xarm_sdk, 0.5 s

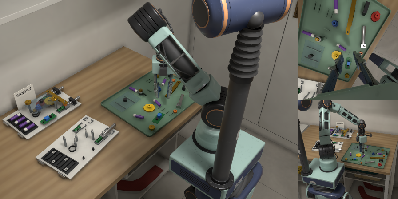R 390 -163 92, -2 1 -100, -78 -62 1, 38. Base. Camera -357 794 1068, 50 -58 -64, -75 -66 0
arm.set_servo_cartesian([390.4, -162.6, 91.6, 179.4, 1.0, -51.4])
arm.set_gripper_position(234)
base.move(0.0, 0.0, 0.0)

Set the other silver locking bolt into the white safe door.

arm.set_servo_cartesian([350.9, -241.2, 69.0, 179.2, 0.4, -64.6])
base.move(-0.2, 0.0, 0.0)
